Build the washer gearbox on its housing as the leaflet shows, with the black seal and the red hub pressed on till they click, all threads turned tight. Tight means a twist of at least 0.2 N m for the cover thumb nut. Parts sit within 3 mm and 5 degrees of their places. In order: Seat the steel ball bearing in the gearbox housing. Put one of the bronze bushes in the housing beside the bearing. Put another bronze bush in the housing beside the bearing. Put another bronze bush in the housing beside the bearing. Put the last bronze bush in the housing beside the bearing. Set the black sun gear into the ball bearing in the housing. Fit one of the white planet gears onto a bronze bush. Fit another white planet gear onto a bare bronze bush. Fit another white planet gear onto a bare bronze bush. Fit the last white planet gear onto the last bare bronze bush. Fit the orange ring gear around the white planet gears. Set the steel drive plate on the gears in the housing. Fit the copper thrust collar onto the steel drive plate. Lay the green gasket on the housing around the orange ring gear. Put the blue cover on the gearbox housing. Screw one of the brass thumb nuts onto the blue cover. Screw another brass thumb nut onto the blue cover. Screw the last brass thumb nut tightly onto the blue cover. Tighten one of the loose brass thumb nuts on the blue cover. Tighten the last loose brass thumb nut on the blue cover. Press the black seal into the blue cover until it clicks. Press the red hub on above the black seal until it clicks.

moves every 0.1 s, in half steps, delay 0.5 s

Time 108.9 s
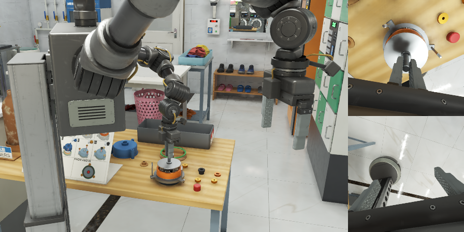C519 R555567416500600500526500403110e501482386 L495663587500600500552500414013e484566640

L501506502
L500508500
L500510500
L499510498
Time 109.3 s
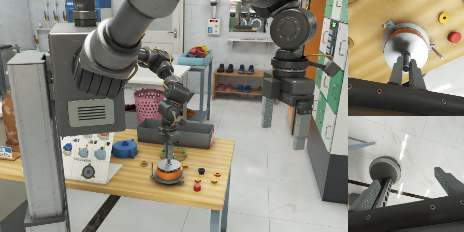C519 R555567416500600500526500403110e501482386 L495663587500600500551500414013e484567640

L500508500
L500504500
hold
hold
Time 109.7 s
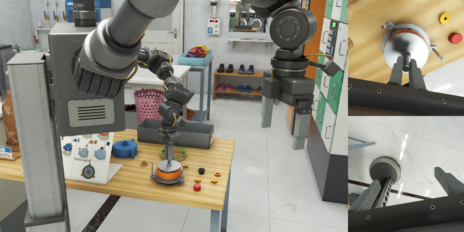C519 R555567416500600500526500403110e501482386 L495665587500600500552500414013e483568640

L500500500500502500531
hold
hold
hold
